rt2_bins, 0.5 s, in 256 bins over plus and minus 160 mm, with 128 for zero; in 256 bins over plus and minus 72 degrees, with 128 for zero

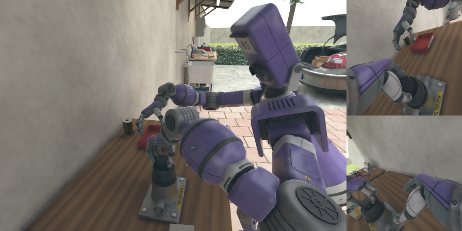R 541 162 1056, -47 60 -65, 79 61 0, 75, tips 15 2 125, 21 92 126, 4 92 125, -12 93 122. L 430 300 1030, 0 0 -100, -89 45 0, 42, tips 14 -18 124, 22 -74 125, 4 -76 125, -12 -71 122. Base. Camera 211 748 1428, 34 -84 -42, -93 -37 -1

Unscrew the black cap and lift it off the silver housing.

0 128 128 128 128 128 128 56 128 128 128 128 128 128 128 128 128 128 128 128 128 129 129 127 128 229 183 128 127 128 128 128 128 128 128 128 128 128 128 128 128 128
